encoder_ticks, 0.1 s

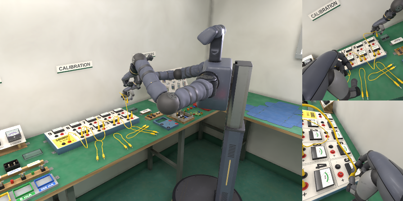R joints 66 31 -69 73 68 -48 26, 684 -98 134, -3 31 -95, 95 30 6, 1, tips 18 34 107, 19 56 109, 6 44 63, -10 42 56, -22 42 51. L joints 90 71 -63 117 96 -76 29, 471 242 370, -8 -20 -98, -92 38 0, 14, tips 17 -27 107, 17 -67 107, 6 -43 74, -10 -40 66, -21 -39 60. Torso joints 720. Base. Camera -9 1333 776, 30 -88 -37, -95 -32 0
2800,2401,1264,2880,2823,1504,2344,1,18,34,107,19,56,109,6,44,63,-10,42,56,-22,42,51,3074,2857,1326,3375,3144,1187,2383,14,17,-27,107,17,-67,107,6,-43,74,-10,-40,66,-21,-39,60,720,0,0,2048

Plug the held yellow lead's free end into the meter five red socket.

2799,2345,1260,2814,2804,1515,2362,0,21,55,93,24,35,92,6,45,63,-10,42,57,-21,42,51,3074,2857,1326,3375,3145,1188,2383,13,17,-27,107,17,-67,107,7,-43,74,-10,-40,66,-21,-39,60,720,0,0,2048
